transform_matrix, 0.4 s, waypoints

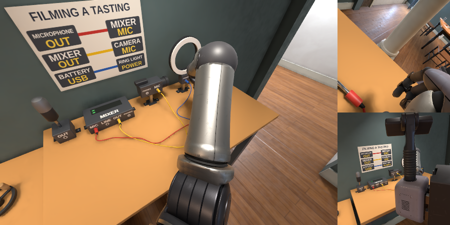R 147 -591 71, -8 -12 -99, -85 53 0, 15, tips 14 20 90, 14 59 91, 5 37 62, -9 34 55. Base. Head -62 46. Camera 88 -74 550, 33 -61 -72, -88 -47 0
matrix: -0.525 -0.848 -0.076 0.147 -0.840 0.530 -0.119 -0.591 0.141 0.001 -0.990 0.071; gripper: 0.015; thumb: 0.014 0.020 0.090; index: 0.014 0.059 0.091; middle: 0.005 0.037 0.062; ring: -0.009 0.034 0.055
base: 0.000 0.000 0.000
head: -1.080 0.798

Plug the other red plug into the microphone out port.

matrix: -0.532 -0.843 -0.077 0.123 -0.835 0.538 -0.117 -0.613 0.140 0.002 -0.990 0.017; thumb: 0.015 0.020 0.091; index: 0.014 0.059 0.092; middle: 0.005 0.036 0.062
head: -1.077 0.798
